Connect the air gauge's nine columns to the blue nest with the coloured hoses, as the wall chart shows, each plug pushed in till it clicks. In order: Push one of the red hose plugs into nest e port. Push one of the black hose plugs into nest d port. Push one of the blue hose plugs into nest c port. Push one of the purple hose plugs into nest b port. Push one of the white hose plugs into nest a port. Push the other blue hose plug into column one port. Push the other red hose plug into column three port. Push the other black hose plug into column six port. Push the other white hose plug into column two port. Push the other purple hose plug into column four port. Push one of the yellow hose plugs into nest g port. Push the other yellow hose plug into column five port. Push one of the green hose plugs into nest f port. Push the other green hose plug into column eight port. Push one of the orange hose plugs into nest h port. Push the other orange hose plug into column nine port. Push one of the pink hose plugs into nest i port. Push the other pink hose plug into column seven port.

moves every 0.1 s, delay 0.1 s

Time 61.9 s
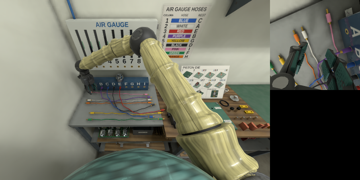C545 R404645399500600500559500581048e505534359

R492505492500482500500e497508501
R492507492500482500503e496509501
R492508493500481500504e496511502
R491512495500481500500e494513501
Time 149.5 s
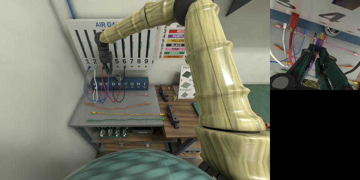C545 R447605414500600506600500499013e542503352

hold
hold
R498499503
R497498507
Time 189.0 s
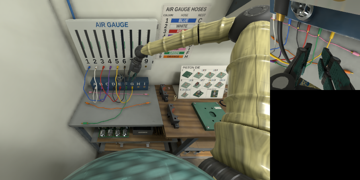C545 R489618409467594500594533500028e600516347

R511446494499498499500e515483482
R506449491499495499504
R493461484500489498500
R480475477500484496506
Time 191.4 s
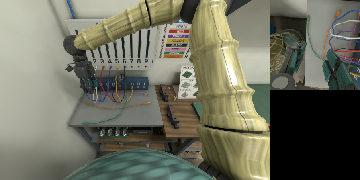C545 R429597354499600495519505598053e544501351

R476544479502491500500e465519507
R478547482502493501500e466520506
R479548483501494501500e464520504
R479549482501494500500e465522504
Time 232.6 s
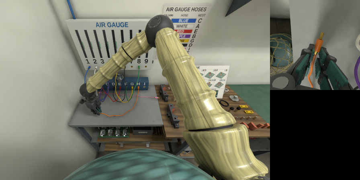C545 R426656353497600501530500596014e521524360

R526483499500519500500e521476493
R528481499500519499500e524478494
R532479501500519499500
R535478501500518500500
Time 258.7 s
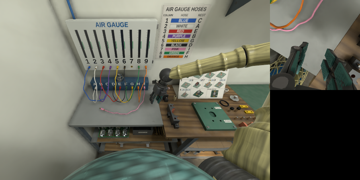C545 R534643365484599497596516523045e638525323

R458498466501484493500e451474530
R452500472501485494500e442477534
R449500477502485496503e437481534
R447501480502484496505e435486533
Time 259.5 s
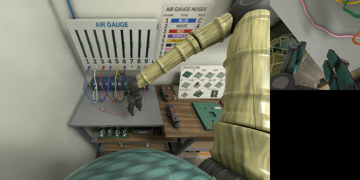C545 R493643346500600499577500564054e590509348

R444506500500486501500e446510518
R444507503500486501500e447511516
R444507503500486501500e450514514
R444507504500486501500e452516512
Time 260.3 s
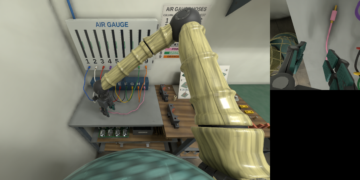C545 R447649350501600499546500589054e545519361

R472508530500497501500e483518506
R479508532e488517506
R486506527e493512504
R491504518501500501500e495507502
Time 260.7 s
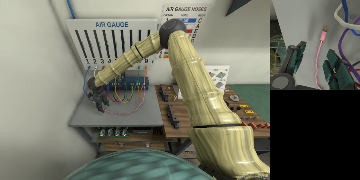C545 R436653362501600499542501591054e536528364

R496501509e499504501
hold
hold
R500500500
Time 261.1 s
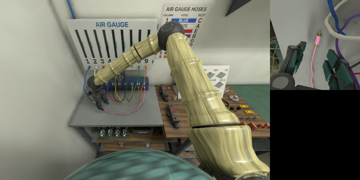C545 R434653365500600499542500591054e535530364

R499502500500500500484
R500512500501499501500
R500522501501499501472
R500526501501499501500e495517505
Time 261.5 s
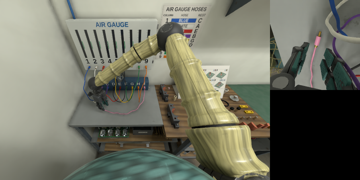C545 R434657365500600500541500591031e534531365

R499524501
R500522500500500501500
R500517500
R500510499
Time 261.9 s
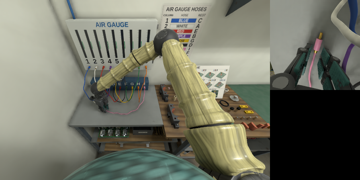C545 R434667366499600501540500591026e532537366

R500503499500500500497
hold
R500499500500500500477
R500500500
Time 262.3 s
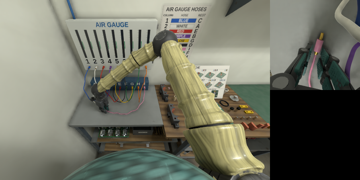C545 R434669365498600501540500591019e531538367

hold
hold
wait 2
R501490497497500493500
R502479493494500486500e483493495
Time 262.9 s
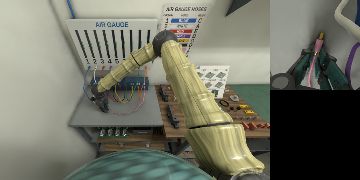C545 R434669365499600500541500591013e531538367

R502473489493500483500e479492494
R506473487493502483500e482492494
R517471484494505486500e495487495
R528471481495508490500
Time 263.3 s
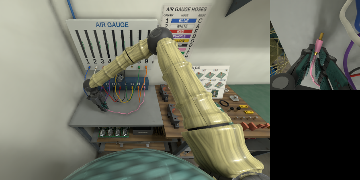C545 R437658361522597490543500590013e525535365

R536470481497512495500
R539469484499514498500
R539468490500516501500e549472494
R539468495501517503500e555473492
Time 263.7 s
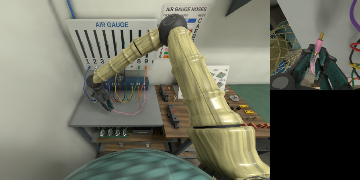C545 R451645353525595483558499582013e534524362

R537469498503518504500e555472488
R535469500505518504500e553472484
R534470502505517505500
R533471503505517505500
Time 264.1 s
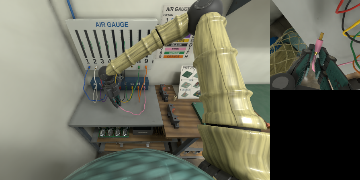C545 R467631353514598484577500564013e557512357

R533471503506517504500
R532471503507517503500e544475474
R531470505507517503500e543478473
R531470508506517502500e540479471
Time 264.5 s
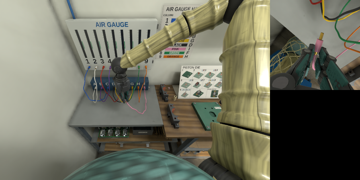C545 R481619354504600491591500542013e578500346

R529471515506517502500e535482471
R526471522507517501500e530485474
R520472533506515500500e520489481
R512476542505513500500e509493489
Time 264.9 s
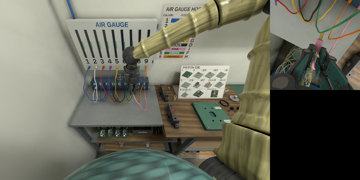C545 R493606362500600501598500518013e594493334

R503482549503510500500e497499500
R496487553502507500500e488503509
R491490554502505499500e482506514
R490493553501504499500e480508517
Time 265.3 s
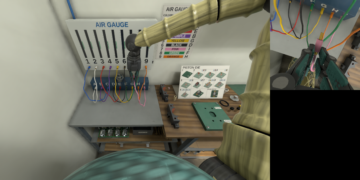C545 R495599383500600504600500504013e595492333

R491498550501503500500e480510517
R492505546501502500500e482512518
R495512540e484515517
R497516534e487515516
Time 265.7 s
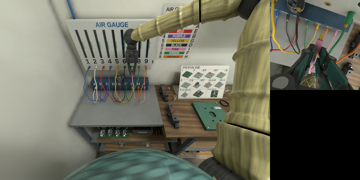C545 R492599404501600504600499500013e587497340

R498515524e491513512
R499511516501500500500
R499506507
hold
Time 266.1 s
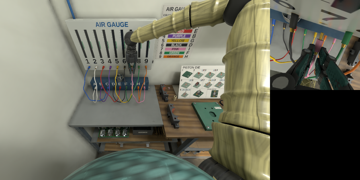C545 R492605414501600505600499500013e583502346

hold
hold
R498499504
R497499508
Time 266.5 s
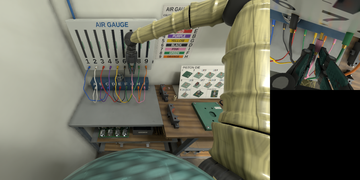C545 R492605414501600505600499500013e582502346

R497499509
R498500507
R500501506
R500502506
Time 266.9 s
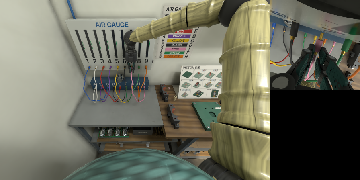C545 R491605417501600505600499500013e580503347

R500502506
R499500505
hold
R500500503500500501500
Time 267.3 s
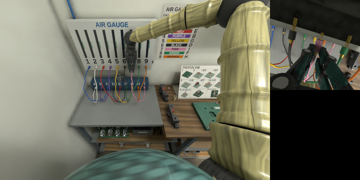C545 R491606419501600505600499500013e580504348

hold
hold
R499499507504500500500
R499498511507500500500e499497499
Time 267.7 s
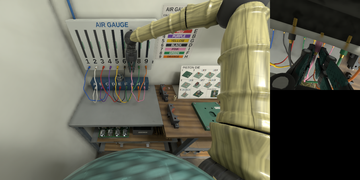C545 R491606419500600505600500500013e580504349

R499498513506500500500e499499500
R499499514
hold
hold
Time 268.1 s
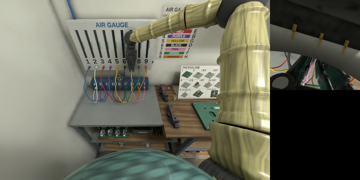C545 R491605423500600509600500499014e579504349

R499499504
R499499502
R499500501
hold
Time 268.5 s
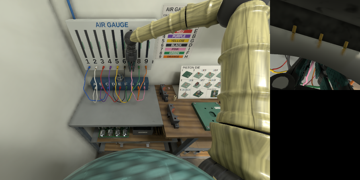C545 R491605422500599510600500499013e580504348

hold
R499500499
R499500498500500500514
hold
hold
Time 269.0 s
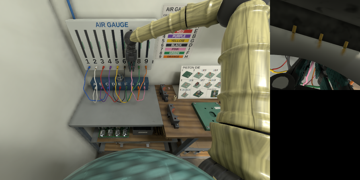C545 R491605422500599511600500499014e579503348

hold
hold
hold
R501484489
R502470478500499500504e512483484
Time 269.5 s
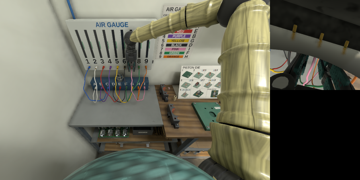C545 R491605422500599510600500499028e579503348

R506465468e518481480
R510472462499500500508e522483479
R513477459497501500500e524483478
R515481457497500499505e525485477
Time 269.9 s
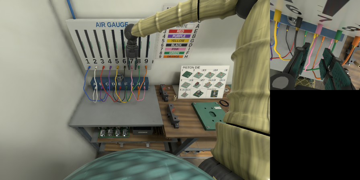C545 R493593410500599511600500500036e587495340

R515482455497500499500e525487477
R515482454497500500504e526489476
R515481455497500500500e526490476
R516482455496500500504e526492476
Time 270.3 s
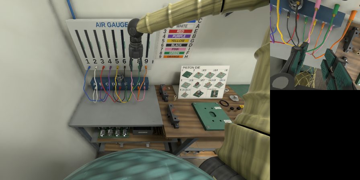C545 R499585391500600507600500500045e598489329

R515482455496500500500e525493475
R515482455497500499504e525494474
R515481455497500499500e525495474
R515482457496500500500e524496476
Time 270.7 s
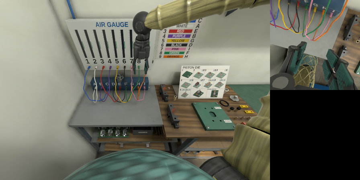C545 R506577372500600504600500500054e609486317

R512487468e518498482
R507492480e510499489
R502497491e504500495
hold
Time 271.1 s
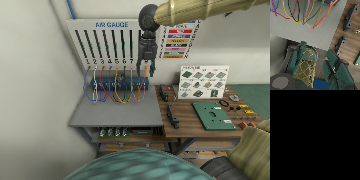C545 R510571358499600501600501500053e617485309

hold
hold
hold
hold
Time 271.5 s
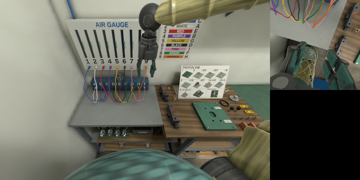C545 R511571357500600500600500500053e617485309

hold
hold
hold
hold
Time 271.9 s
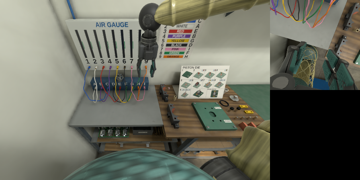C545 R510571357500600500600500500053e617485309

hold
hold
hold
hold
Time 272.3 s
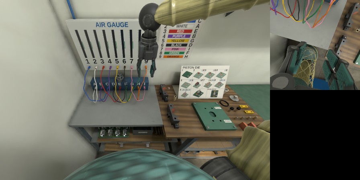C545 R510571357500600500600500500053e617485309

done
